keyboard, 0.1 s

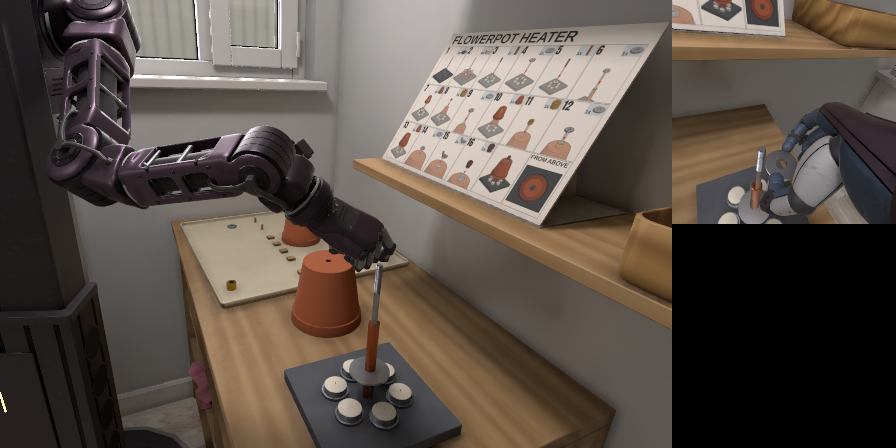R 50 254 520, 18 87 46, 94 -2 -34, 16, tips 14 17 91, 15 55 93, 5 38 54, -8 36 48, -18 34 44. Base. Camera 1319, 2 37 93, 100 -5 0

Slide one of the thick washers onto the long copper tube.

> d8 f2 w6 x15
